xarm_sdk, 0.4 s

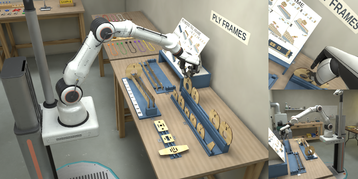R 800 123 192, 9 -1 -100, 99 -8 9, 3, tips 21 49 176, 22 84 178, 9 62 105, -14 57 94, -30 55 84. Base. Camera 101 -1164 1051, 21 80 -56, 97 -26 0
arm.set_servo_cartesian([799.5, 123.3, 192.2, 174.7, 0.1, 85.5])
arm.set_gripper_position(19)
arm.move_thumb(20.7, 48.6, 176.5)
arm.move_index(22.4, 83.6, 178.3)
arm.move_middle(9.2, 62.2, 105.5)
arm.move_ring(-14.3, 56.8, 93.6)
arm.move_little(-30.3, 55.4, 84.5)
base.move(0.0, 0.0, 0.0)

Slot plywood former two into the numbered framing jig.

arm.set_servo_cartesian([799.6, 123.7, 173.4, 174.3, 0.2, 85.5])
arm.set_gripper_position(22)
arm.move_thumb(20.7, 48.7, 176.5)
arm.move_index(22.3, 83.6, 178.3)
arm.move_middle(9.2, 62.2, 105.6)
arm.move_ring(-14.4, 57.0, 93.3)
arm.move_little(-29.8, 55.4, 84.2)
base.move(0.0, 0.1, 0.0)
